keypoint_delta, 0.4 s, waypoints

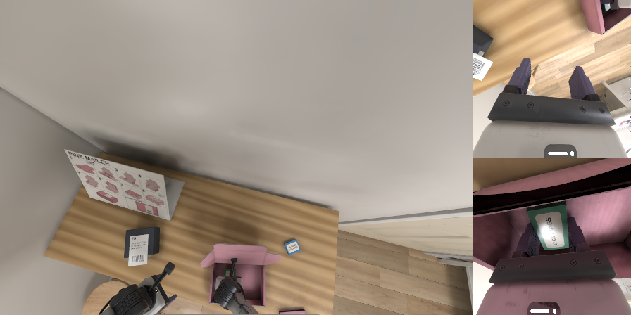R -30 958 -183, 0 100 0, 100 0 -5, 49. L -247 796 -179, 21 98 -1, 66 -15 -74, 68. Base. Head 0 69. Camera 977, 0 93 36, 100 0 0

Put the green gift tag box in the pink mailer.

R500500500481500502519500498 L500500500 B500500500 E499500
